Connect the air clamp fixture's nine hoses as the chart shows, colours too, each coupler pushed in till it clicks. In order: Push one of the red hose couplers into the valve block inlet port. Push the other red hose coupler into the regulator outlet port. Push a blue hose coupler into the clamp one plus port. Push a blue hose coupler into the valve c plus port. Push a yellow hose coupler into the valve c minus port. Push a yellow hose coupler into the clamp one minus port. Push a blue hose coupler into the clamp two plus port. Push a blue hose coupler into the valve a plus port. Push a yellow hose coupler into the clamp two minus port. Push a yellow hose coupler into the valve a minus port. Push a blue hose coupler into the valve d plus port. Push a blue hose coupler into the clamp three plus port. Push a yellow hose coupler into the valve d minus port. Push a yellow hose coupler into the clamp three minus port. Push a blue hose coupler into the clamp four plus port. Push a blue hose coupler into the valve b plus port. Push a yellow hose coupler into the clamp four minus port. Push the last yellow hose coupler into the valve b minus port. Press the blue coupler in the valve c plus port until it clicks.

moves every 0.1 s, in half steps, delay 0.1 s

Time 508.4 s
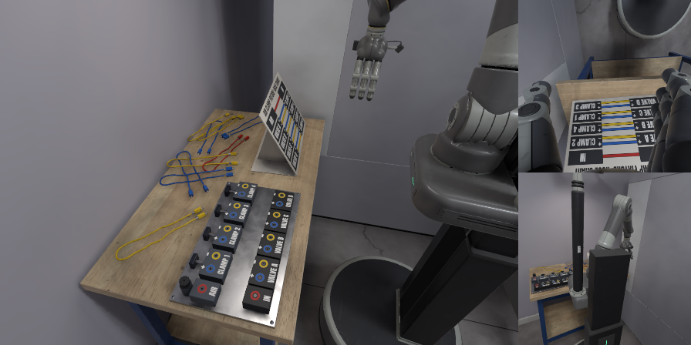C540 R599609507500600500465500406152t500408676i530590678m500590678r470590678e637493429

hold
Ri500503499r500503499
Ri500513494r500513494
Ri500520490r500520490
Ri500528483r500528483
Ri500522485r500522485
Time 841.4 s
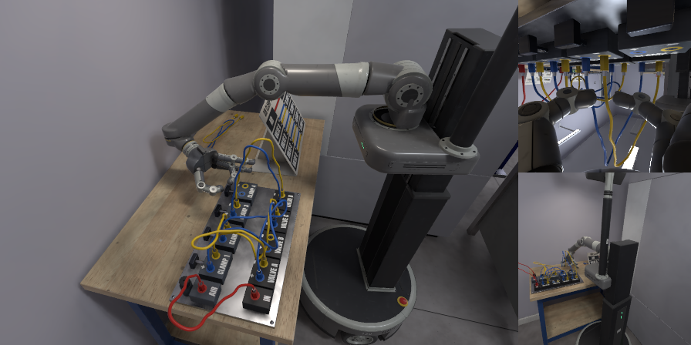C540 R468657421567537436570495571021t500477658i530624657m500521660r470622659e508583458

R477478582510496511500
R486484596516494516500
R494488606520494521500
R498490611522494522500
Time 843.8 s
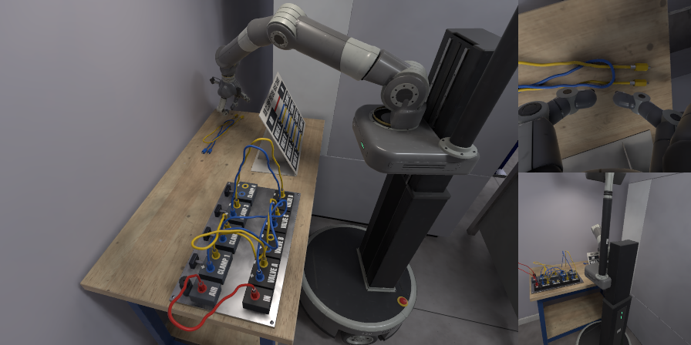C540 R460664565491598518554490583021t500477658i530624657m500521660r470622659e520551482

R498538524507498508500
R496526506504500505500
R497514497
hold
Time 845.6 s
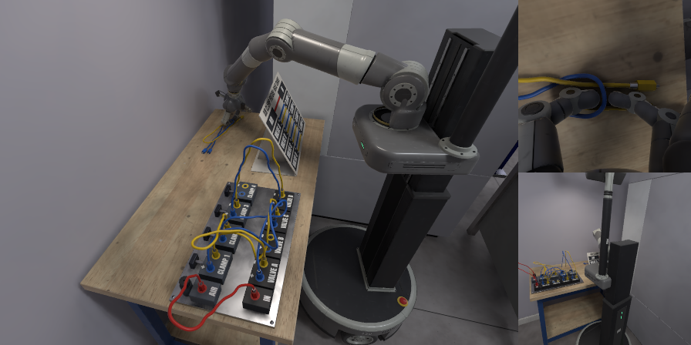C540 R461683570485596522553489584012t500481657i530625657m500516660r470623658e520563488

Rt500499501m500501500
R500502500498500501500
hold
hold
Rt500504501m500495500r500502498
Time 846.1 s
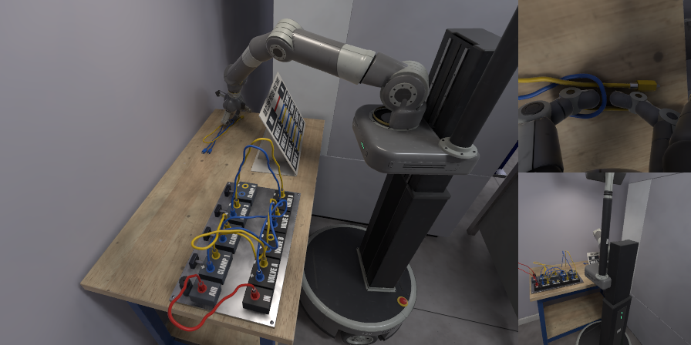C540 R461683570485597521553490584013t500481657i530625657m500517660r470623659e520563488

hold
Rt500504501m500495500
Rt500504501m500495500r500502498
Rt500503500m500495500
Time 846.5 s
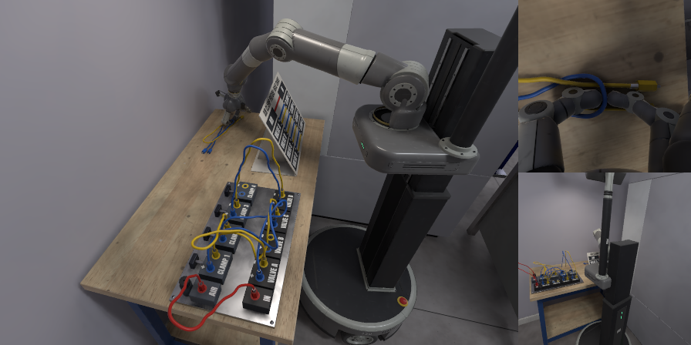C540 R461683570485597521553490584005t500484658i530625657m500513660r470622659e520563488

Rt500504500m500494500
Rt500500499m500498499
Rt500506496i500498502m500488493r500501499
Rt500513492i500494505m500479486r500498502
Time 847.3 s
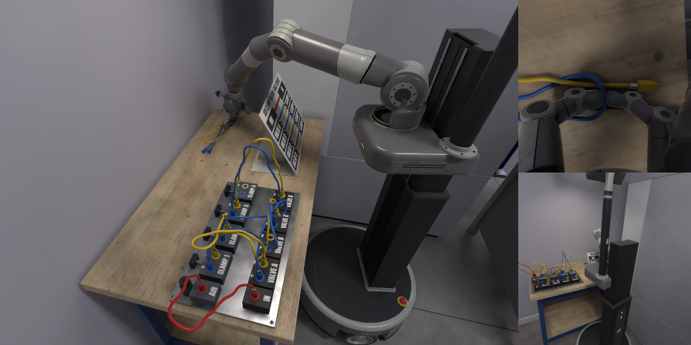C540 R461684570485597521553490584000t500487657i530617663m500510659r470616664e520563488

Ri500494504r500492505
R500502500r500492505
Rr500492505
R499498498i500502499r500492505
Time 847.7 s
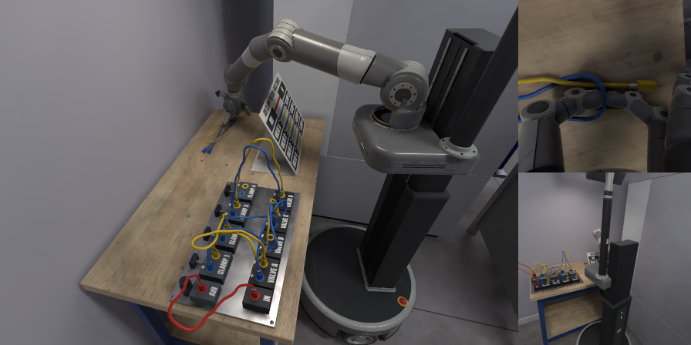C540 R461683570485597521553490584000t500487657i530606672m500510660r470611668e520563488

R499492498r500492505
R497478497r500492505
R496460495r500493504
R496438493t500514491m500475483r500495503
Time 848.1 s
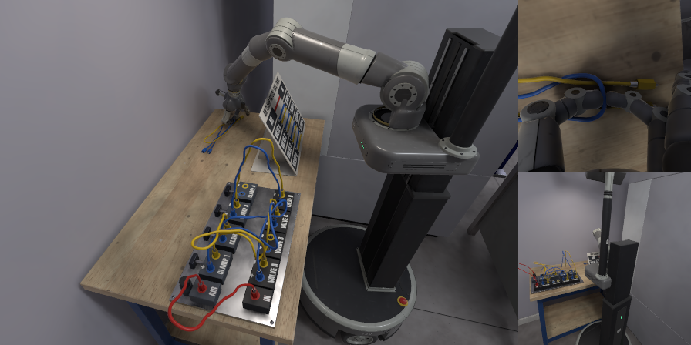C540 R461681570485597521553490584000t500487657i530606672m500510660r470604672e520561487

R494424489t500511494i500499500m500480488r500495502
R490418484t500508496m500485492r500495502
R490416478t500509495i500501500m500483490r500497501
R488418472t500511494i500505497m500480488r500497501e512446473
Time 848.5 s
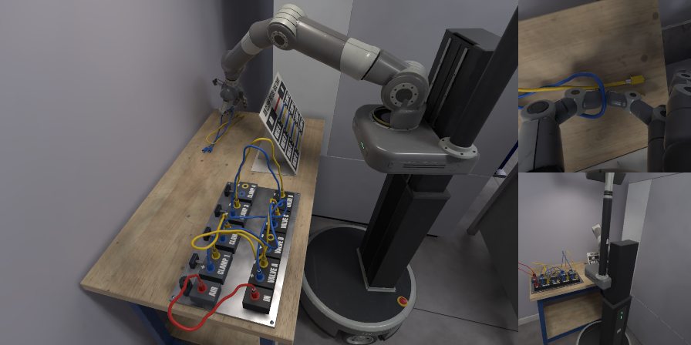C540 R459666567484596521553490584000t500487657i530602674m500510660r470597675e521551483

R484420465t500513493m500477486r500497501
R484420461t500515491m500475483
R482420455t500516490m500473481
R482422455
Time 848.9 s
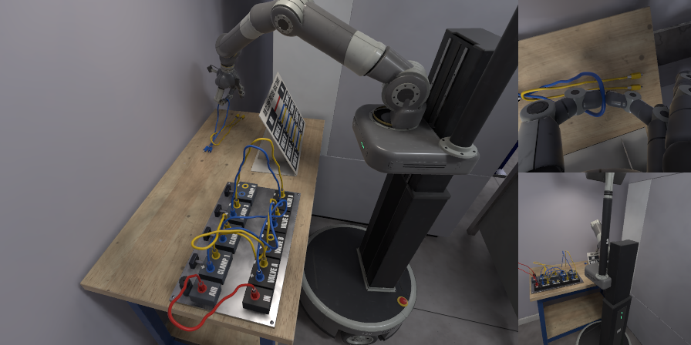C540 R457650561484596521554490584000t500487657i530607671m500510660r470594676e524539476

R483422457r500501500
R483426457499496498500m500474482
R483432457499492498500
R483438457497486497500
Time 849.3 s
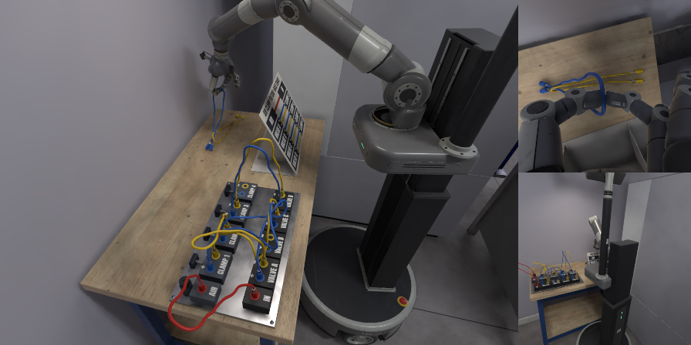C540 R453630550484596521553490585000t500487656i530607671m500510659r470595676e526530467

R483442457494480496500
R484446459494478496500
R484448459494476496500
R484448459494478496500
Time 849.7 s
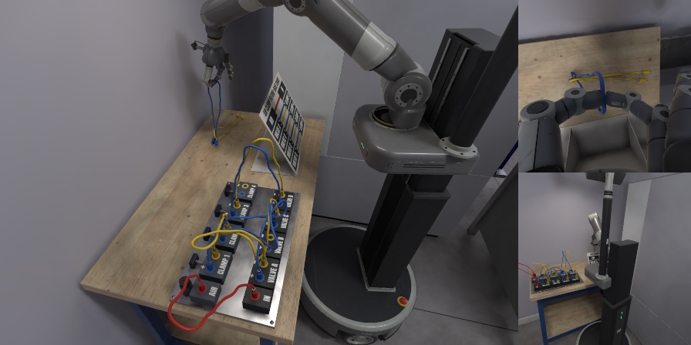C540 R449617541484597517541491591000t500487656i530607671m500510659r470595677e530524464

R484448461497482497500t500514492m500476485r500499500
R488454464497486497500t500516491m500474483
R489456468497492499500m500474482
R489458474497496499500
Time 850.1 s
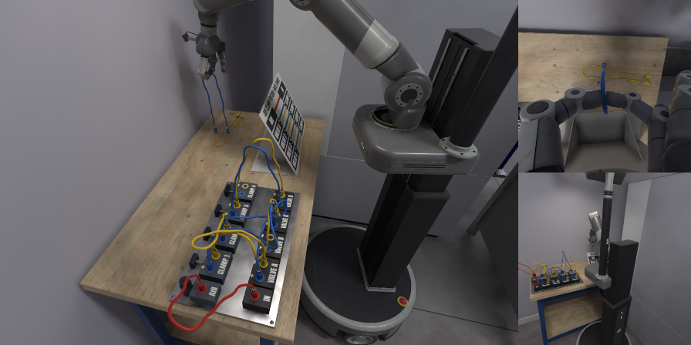C540 R446606532485598512527493596000t500487657i530607671m500510659r470594677e532521462

R492458475
R492462475t500515491m500475484
R492464475t500511494i500499501m500480488r500498501
R493470481500500500500t500508496i500498501m500485492r500495502
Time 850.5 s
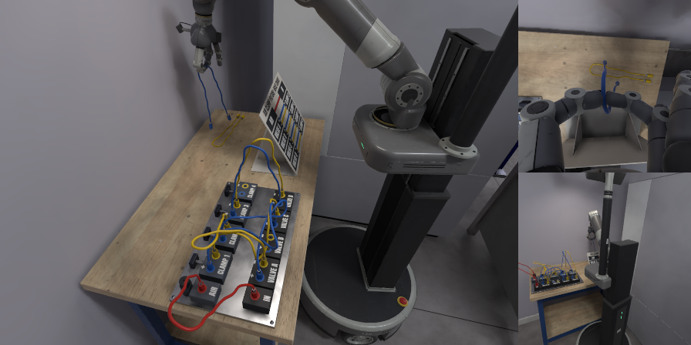C540 R444597526485598511525493597000t500487656i530607671m500510659r470594677e533519461

R495480487t500507497i500499501m500487494r500498501
R498488494m500487493r500501500
R499494498i500504498
Rr500502499
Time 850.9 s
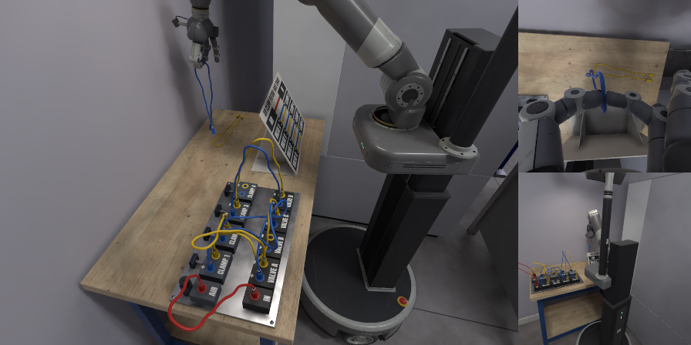C540 R442592523485598511525493597000t500486657i530605672m500510660r470592678e534518459

hold
Ri500501499r500501499
hold
hold
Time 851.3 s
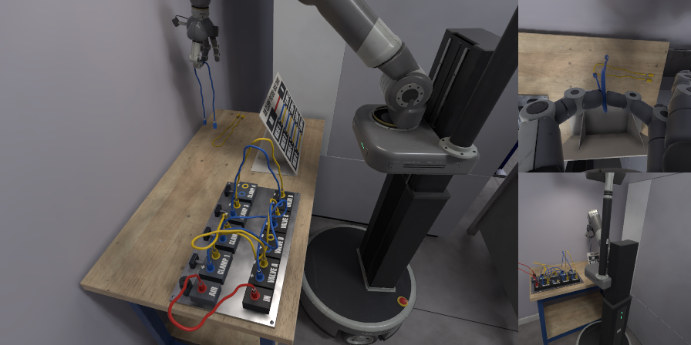C540 R442592523485598511525493597000t500486657i530606672m500510660r470593677e534518459

R500500500
hold
hold
hold
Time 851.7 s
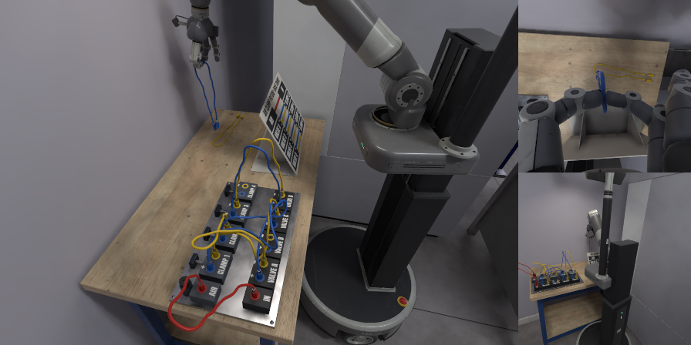C540 R442592523485598511525493597000t500486657i530603673m500510660r470594676e534518459

hold
hold
hold
hold
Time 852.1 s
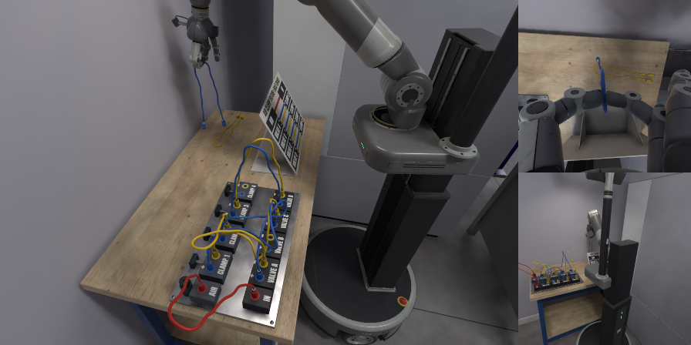C540 R442592523485598511525493597000t500486657i530603673m500510660r470594676e534518459

hold
hold
hold
hold
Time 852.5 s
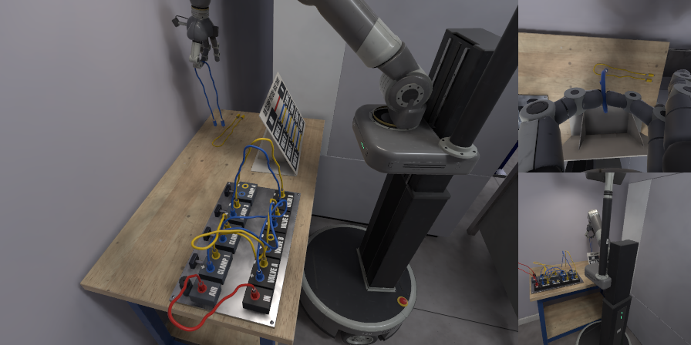C540 R442592523485598511525493597000t500486657i530603673m500510660r470594676e534518459

hold
hold
hold
hold
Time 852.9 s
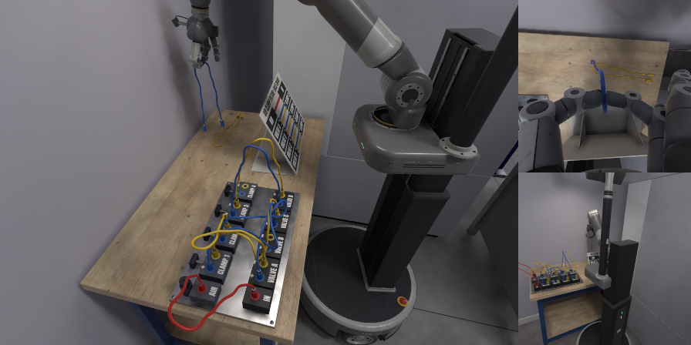C540 R442592523485598511525493597000t500486657i530603673m500510660r470594676e534518459

hold
hold
hold
hold
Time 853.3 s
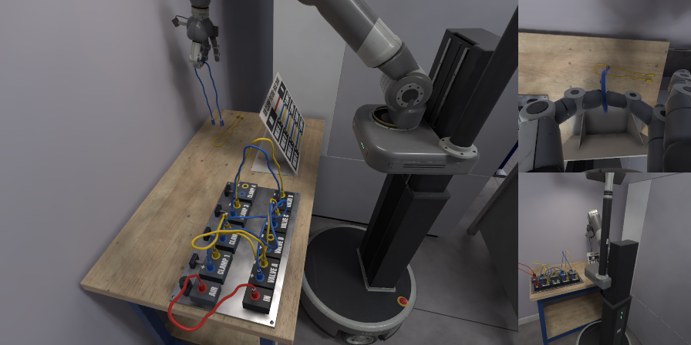C540 R442592523485598511525493597000t500486657i530603673m500510660r470594676e534518459

hold
hold
hold
hold
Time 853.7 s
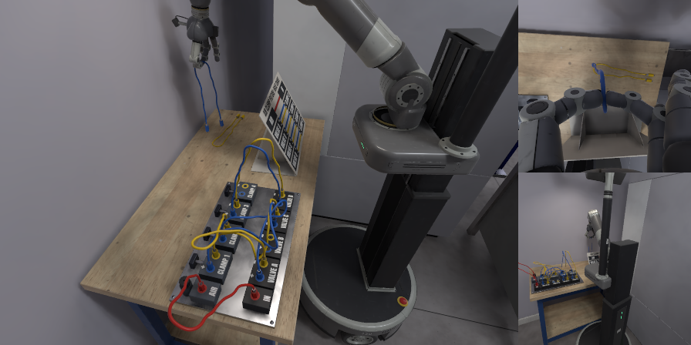C540 R442592523485598511525493597000t500486657i530603673m500510660r470594676e534518459

hold
hold
hold
hold
